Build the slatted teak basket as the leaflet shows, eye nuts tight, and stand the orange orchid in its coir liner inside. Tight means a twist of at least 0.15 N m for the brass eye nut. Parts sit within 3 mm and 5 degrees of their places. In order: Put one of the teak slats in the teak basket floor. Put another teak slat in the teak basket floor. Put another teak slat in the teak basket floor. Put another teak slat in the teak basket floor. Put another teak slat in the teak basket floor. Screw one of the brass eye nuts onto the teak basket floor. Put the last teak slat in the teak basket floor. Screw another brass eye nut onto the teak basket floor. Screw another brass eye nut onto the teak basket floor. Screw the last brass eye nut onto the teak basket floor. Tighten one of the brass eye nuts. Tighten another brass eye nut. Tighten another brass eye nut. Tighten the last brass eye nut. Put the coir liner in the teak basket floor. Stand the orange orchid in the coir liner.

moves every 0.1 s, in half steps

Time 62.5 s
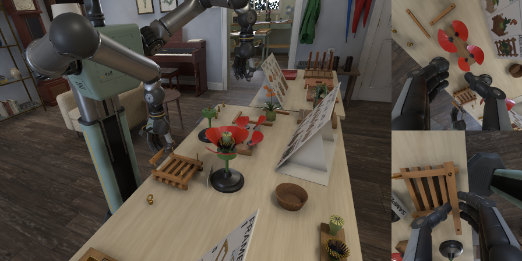C528 R455626444497600501412497548010t500482645i523509647m500510647r477511646e426510390 L548571499500600500542500409030t500525645i523477647m500477647r477477647e511490563

hold
R502504499498502501500
R504508499495506503500
R502508500
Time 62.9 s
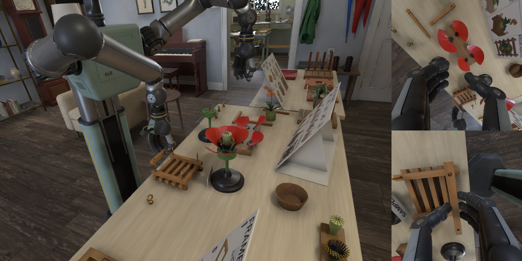C528 R456627444495600499414496550010t500482645i523509647m500510647r477511646e428511392 L548571499500600500542500409030t500525645i523477647m500477647r477477647e511490563

R498504501
R496504501
R496504499
R498506500
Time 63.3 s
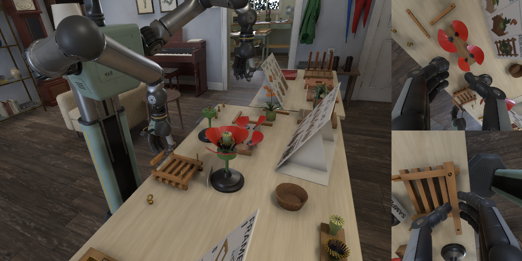C528 R456628444495600499414496551010t500482645i523509647m500510647r477511646e428512392 L548571499500600500542500409030t500525645i523477647m500477647r477477647e511490563

R498508500
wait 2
R496500499
hold
R498500500502500499500
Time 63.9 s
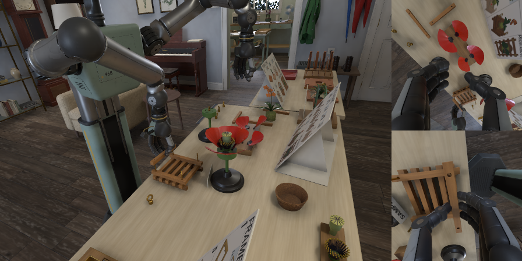C528 R456629444495600499414496551010t500482645i523508646m500510647r477511647e429513392 L548571499500600500542500409030t500525645i523477647m500477647r477477647e511490563

R496492499509502496500
R495486497514502493500
R497488497
R496496499505500497500
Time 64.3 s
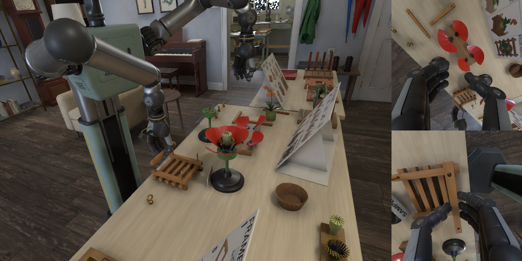C528 R455627444499600506414496551010t500482645i523508647m500510647r477511647e424513387 L547571499500600500542500409030t500525645i523477647m500477647r477477647e511490563

R498502501
R498506501
R498508500
R498508500
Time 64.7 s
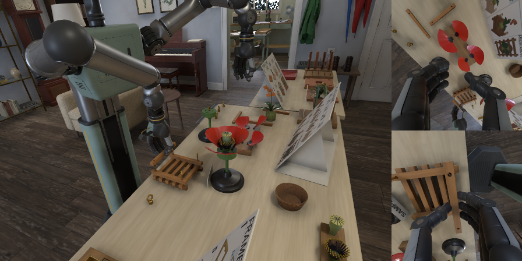C528 R455629444499600506414496551010t500482645i523509647m500510647r477511647e424514386 L548571499500600500542500409030t500525645i523477647m500477647r477477647e511490563

R498504500500500500500
hold
hold
R498502500
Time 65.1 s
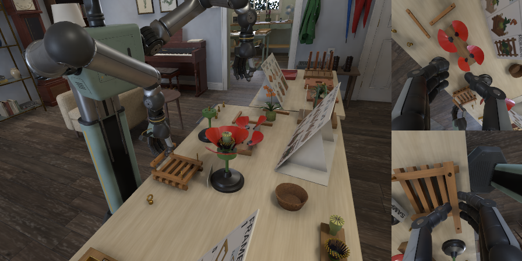C528 R455629444499600506414496551010t500482645i523509647m500510647r477511647e424514387 L548571499500600500542500409030t500525645i523477647m500477647r477477647e511490563

R498508500
R498514500
R498520500
R498524500
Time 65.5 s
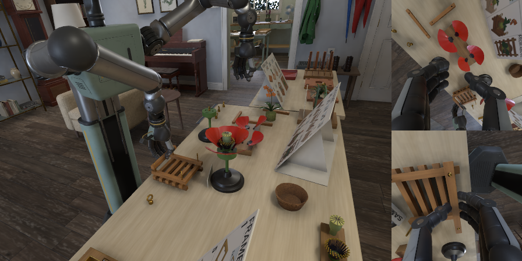C528 R455633444499600506414496551010t500482645i523509647m500510647r477511647e425517387 L548571499500600500542500409030t500525645i523477647m500477647r477477647e511490563

R498524500
R498520500t500514495i500491496
R498516500e507508506
R498512500
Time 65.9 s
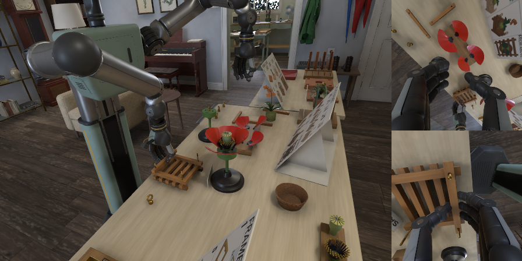C528 R455638444499600506414496551010t500482645i523509647m500510647r477511647e426520387 L548571499500600500542500409030t500525645i523477647m500477647r477477647e511490563

R498506501
hold
hold
R499500498t500507498i500495498m500495498r500497499
R500498498t500501500i500500501m500500501r500499500
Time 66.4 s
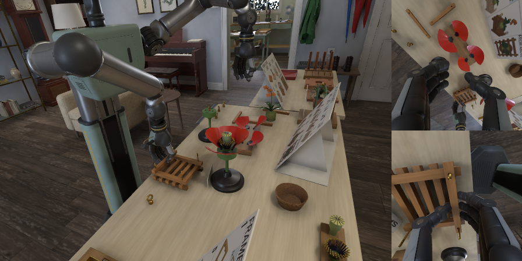C528 R455638444499600506414496551011t500482645i523509647m500510647r477511647e426520388 L548571499500600500542500409030t500525645i523477647m500477647r477477647e511490563

Rt500499500i500501500m500501500r500501500
hold
Rt500499499i500500499m500501499r500501499
Rt500499499i500501499r500501499
Rt500495500i500505500m500505500r500505500
Rt500491500i500513499m500512499r500510500
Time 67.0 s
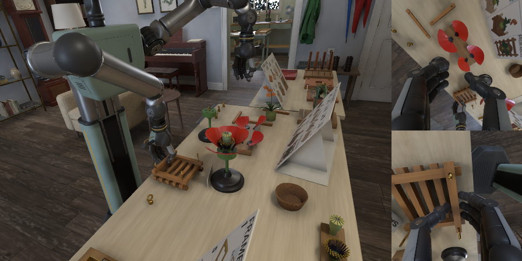C528 R456638444499600506414496551016t500480644i523512647m500513647r477514646e426520387 L548571499500600500542500409030t500525645i523477647m500477647r477477647e511490563

Rt500493500m500511500
Rt500496500i500509500m500507500
R498496500t500499500i500503500 L498498501500498500500
R498484500t500502500i500501501 L503506507500492500500
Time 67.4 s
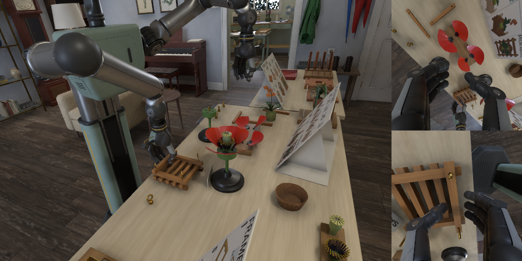C528 R456638444499600506414496551032t500473645i523523646m500522647r477523646e426520387 L548571499500600500542500409030t500525645i523477647m500477647r477477647e511490563

R497468497500502500500 L511516515500484500500
R493440484500506500500 L526532531500470500500
R489420467498512500500 L539546544500456498500
R486416439498520500500 L549558553500442498500e512534517
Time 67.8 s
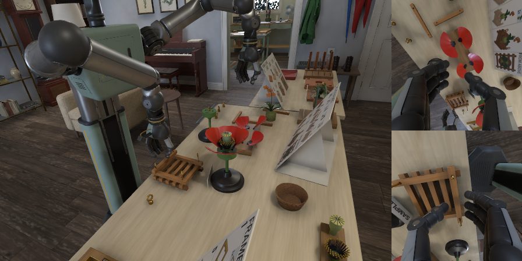C528 R455626440499600506417496555030t500475645i523523647m500523647r477523647e420512384 L553578505500600500560500420030t500525645i523477647m500477647r477477647e513495566

R479422417498528500500 L554564560500436498500
R476430404498532500500e401454456 L555566562500434498500
R476438400498532501500e404464463 L554566560500436498500
R477440398498534501500e405470469 L554564560500438498500
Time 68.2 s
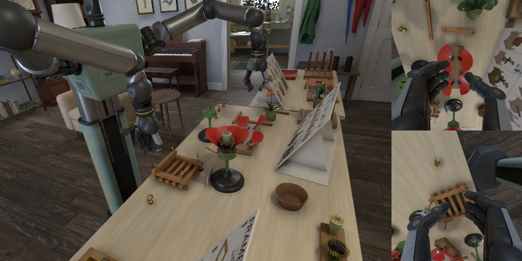C528 R451610420501600505431497573030t500475645i523523647m500523647r477523647e399502375 L566593518499600500591500458030t500525645i523477647m500477647r477477647e516504569

R477442398498534501500e412474479 L549558555500444498500
R475440396498534501500 L540550547500452498500
R475440397498534501500 L531536534500462498500e511538496
R477442398498534500500 L519522523500474498500
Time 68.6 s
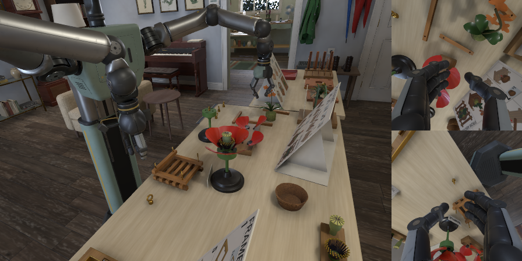C528 R446598397501600503452498588030t500475645i523523647m500523647r477523647e379497371 L576604528499600500600500494030t500525645i523477647m500477647r477477647e518512570

R477442398496534501500 L509514514500484500500
R475442396496536501500e456486502 L503504507
R477442398498534501500e466484504
R477442398498534501500e476486507 L498498500
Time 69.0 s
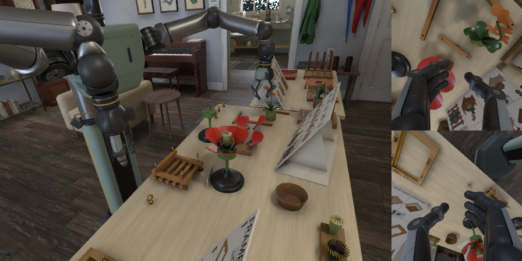C528 R441585375502600501477499597030t500475645i523523647m500523647r477523647e367495371 L578606530499600500600501501030t500525645i523477647m500477647r477477647e519513570

R477446406498532501500e488486507
R481452417498528501500e499474514
R487462435498522501500e509470514
R490474456498514501500
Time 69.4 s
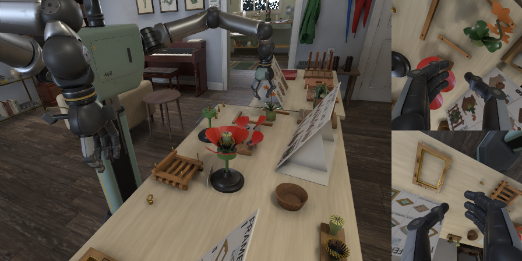C528 R438575356501600500498500600030t500475645i523523647m500523647r477523647e364491373 L578606530499600500600501501030t500525645i523477647m500477647r477477647e519513569

R491484475498508501500
R495492488498504501500
hold
hold
